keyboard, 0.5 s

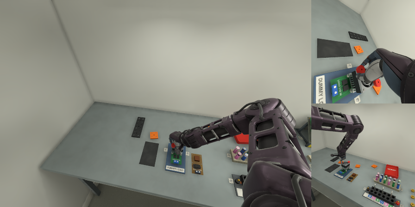R 97 649 393, -1 100 0, -53 -1 85, 11, tips 12 22 104, 13 55 105, 6 37 55, -8 35 49, -18 34 45. Base. Camera 759, 0 66 75, 100 0 0

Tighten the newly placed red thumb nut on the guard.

> d2 f1 s1 k1 e64 x11
